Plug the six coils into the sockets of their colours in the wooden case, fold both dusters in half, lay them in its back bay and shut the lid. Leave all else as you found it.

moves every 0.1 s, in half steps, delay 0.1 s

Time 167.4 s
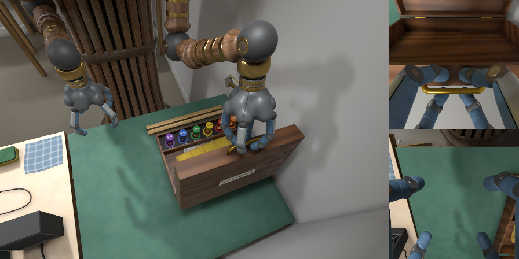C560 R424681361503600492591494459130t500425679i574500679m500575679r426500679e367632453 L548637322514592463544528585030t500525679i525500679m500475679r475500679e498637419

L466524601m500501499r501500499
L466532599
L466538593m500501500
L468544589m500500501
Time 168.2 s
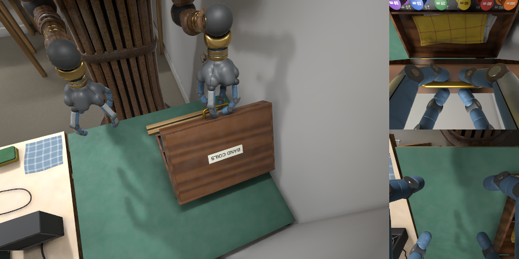C560 R424681361503600492591494459130t500425679i574500679m500575679r426500679e367632452 L534655361515591461544529585030t500525679i525500679m500476679r476500678e501638478

L471572569492502498500
L475576565492502498500
L477580561490500498500m500499500
L480586555486500495500
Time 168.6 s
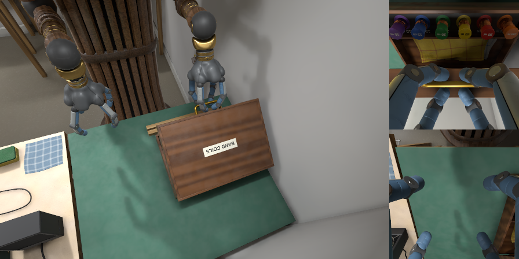C560 R424681361503600492591494459130t500425679i574500679m500575679r426500679e367632452 L528672374517588456544533583029t500525679i525500679m500476679r476500678e497627506

L482588549482500495500
L486584541482500493500r499500501
L489576534484500493500
L491568526484500495500t500498499
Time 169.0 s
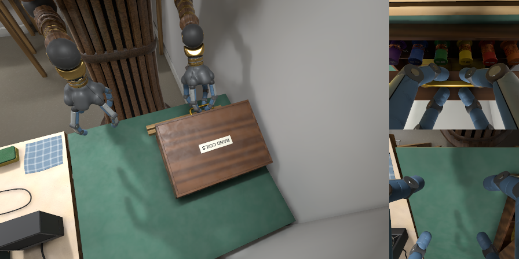C560 R424681361503600492591494459130t500425679i574500679m500575679r426500679e367632452 L525691383521581446546541579030t500525679i525500679m500475679r475500679e492616522

L493558518486500495500
L496548512490500496500
L496536508494502498500i499499499
L498526506494502498500
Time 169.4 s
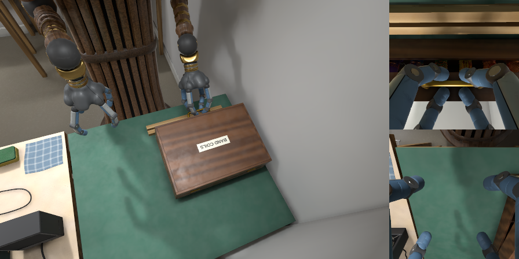C560 R424681361503600492591494459130t500425679i574500679m500575679r426500679e367632452 L524701386523576439548546575030t500525679i525500679m500475679r475500679e489614525

L498520504i498499499
L498514502498498500500
L500510500498498500500
L500508500498500498500
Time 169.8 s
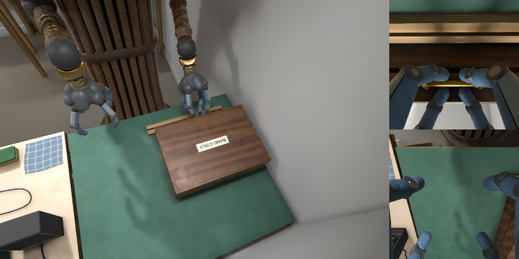C560 R424681361503600492591494459130t500425679i574500679m500575679r426500679e367632452 L524705387524574437547547574030t500525679i525500679m500475679r475500679e487614525

L500508500
L498510500498500500500
L498510500i498499500
L500510502498500500500
